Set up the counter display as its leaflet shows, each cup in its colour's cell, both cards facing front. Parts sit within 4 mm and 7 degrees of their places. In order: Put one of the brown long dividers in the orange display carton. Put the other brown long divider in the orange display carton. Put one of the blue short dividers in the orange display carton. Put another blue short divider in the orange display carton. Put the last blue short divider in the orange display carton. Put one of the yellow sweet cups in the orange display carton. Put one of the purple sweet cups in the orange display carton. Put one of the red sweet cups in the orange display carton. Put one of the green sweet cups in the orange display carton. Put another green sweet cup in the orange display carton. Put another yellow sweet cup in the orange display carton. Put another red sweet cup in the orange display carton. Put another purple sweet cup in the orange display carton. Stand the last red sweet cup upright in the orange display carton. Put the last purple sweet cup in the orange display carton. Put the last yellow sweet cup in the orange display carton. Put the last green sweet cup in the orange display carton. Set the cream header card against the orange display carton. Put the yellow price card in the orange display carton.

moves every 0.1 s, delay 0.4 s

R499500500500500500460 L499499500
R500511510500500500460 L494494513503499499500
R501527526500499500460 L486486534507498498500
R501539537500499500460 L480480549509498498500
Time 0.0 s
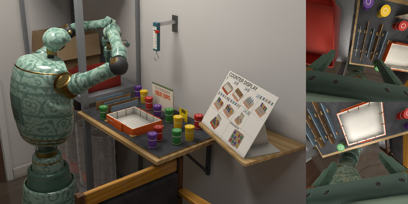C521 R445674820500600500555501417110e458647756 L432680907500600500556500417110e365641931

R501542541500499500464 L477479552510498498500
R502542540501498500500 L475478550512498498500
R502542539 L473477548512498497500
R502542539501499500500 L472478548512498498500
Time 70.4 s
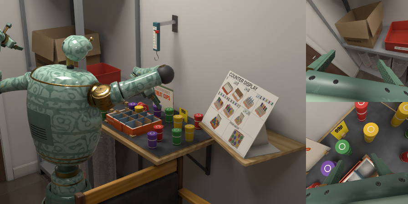C521 R515724816550586501503500400072e516660750 L289652900519540590575553460110e275701839

R556504488501505505500
R554503489501506505500
R547502491501505504500
R536502493501504503500
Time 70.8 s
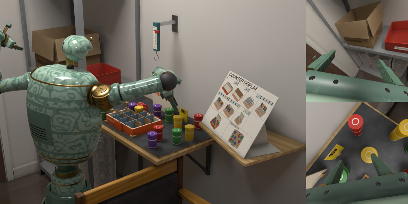C521 R538726811542591497494499400072e517664742 L289652900519540590575553460110e275701839

R520501496
R507500499
hold
hold
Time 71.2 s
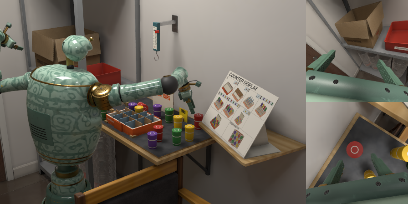C521 R559728806534594495486500401072e518667742 L289652901519540590575553460110e275701839

hold
hold
R501512502
R502524504
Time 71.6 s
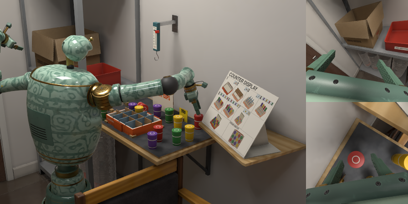C521 R563728806534594495485500401072e518668742 L289652901519540590575553460110e275701839

R501524504
R500516502
R500508500
R500503499
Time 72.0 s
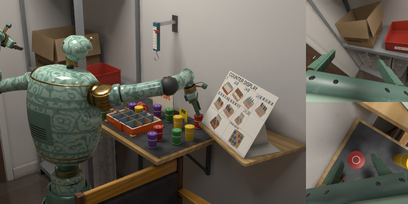C521 R563733807534594495485500401072e518670744 L289652900519540590575553460110e275701839

hold
hold
R499500500500500500475
hold
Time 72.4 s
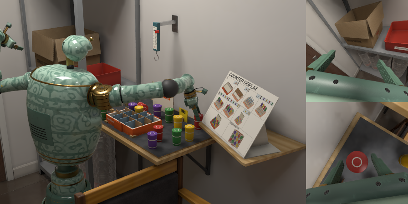C521 R563738807534594495485500401072e519672745 L289652901519540590575553460110e275701839

hold
hold
R500497500
R500484500500500500495
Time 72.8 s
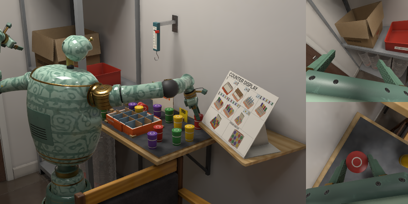C521 R563738807534594495485500401051e519672745 L289652901519540590575553460110e275701839

R500468500
R498460499
R495459500
R486462503
R474466506
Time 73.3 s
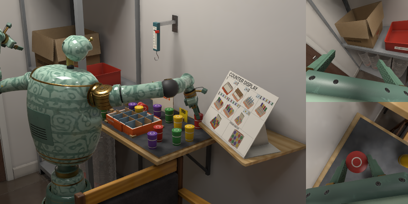C521 R563734807534594495485500401051e518669744 L289652901519540590575553460110e275701839

R461476508
R451487510
R445496511
R443499512
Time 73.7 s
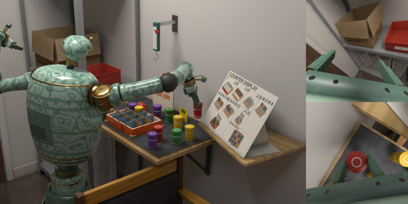C521 R559717808534594495486500401051e517661743 L289652901519540590575553461110e275701839

R442500512
R442500512
R442500513
R442500513
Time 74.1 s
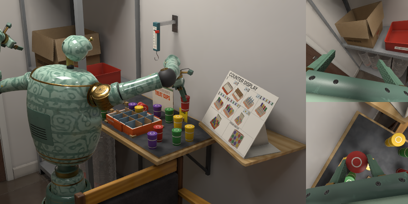C521 R538712813535594495485500401051e515657745 L289652901519540590575553461110e275701839

R442500512
R444501512
R451510510500500502500e493507531
R461519508
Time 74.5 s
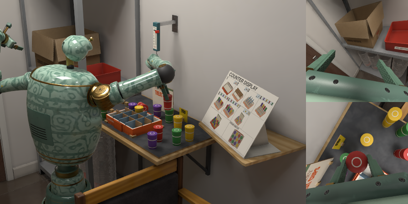C521 R514712818535594495485500401051e513654754 L289652901519540590575553461110e275701839

R477519504
R491514501
R498507500
hold
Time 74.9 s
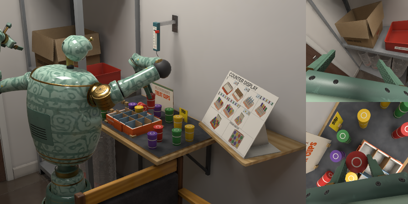C521 R493714823534594494485500401051e510655766 L289652901519540590575553461110e275701839

hold
hold
R500517501
R501534502
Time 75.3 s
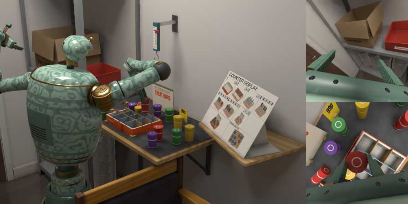C521 R489719824534594495485500401051e510657768 L289652901519540590575553460110e275701839

R501540501
R500535500
R499523499
R499510499
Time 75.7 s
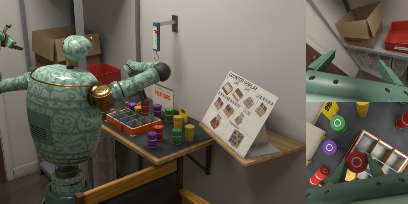C521 R489726824534594494485499401051e510661770 L289652900519540590575553460110e275701839

R500503500
R500501500500500500511
hold
hold
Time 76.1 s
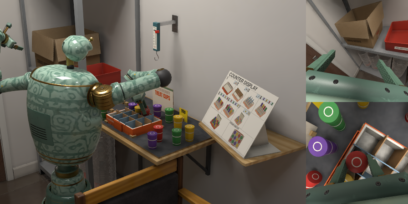C521 R489737824534594495485500401051e511668771 L289652901519540590575553460110e275701839

hold
R500497499
R501484500
R506471501501500502511
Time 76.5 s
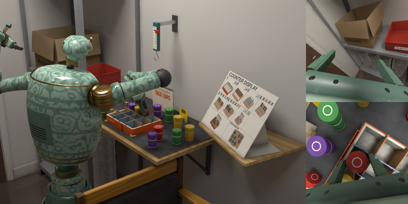C521 R489737825534594495485500401062e511668771 L289652901519540590575553460110e275701839

R521474504501500506500
R538484506501500511500
R549492508502500514500
R551495509502500515500
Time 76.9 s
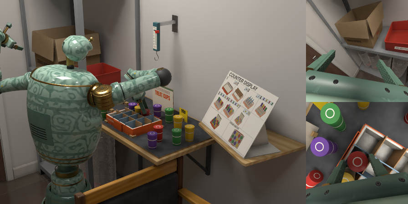C521 R490731825533594495485500401072e511664769 L289652901519540590575553460110e275701839

R550496509502500515500
R546498508502500513500
R531505505502500508500
R514510503501500504500
